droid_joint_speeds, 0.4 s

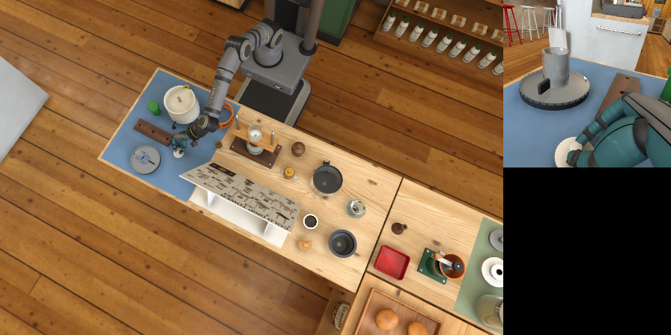R joints 11 50 18 63 -70 52 139, 703 -113 19, 61 0 -79, 0 -100 1, 2, tips 13 27 104, 13 47 105, 5 37 60. Torso joints 374. Base. Camera 953 410 1346, -23 -15 -96, -45 89 -3

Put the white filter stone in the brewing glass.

[0.06, -0.33, 0.05, 0.23, 0.11, 0.06, -0.09, 1.00, -0.001, 0.002, -0.001, 0.000, 0.000, 0.000, 0.000, 0.000, -0.008, 0.000, 0.000, 0.000, 0.000]
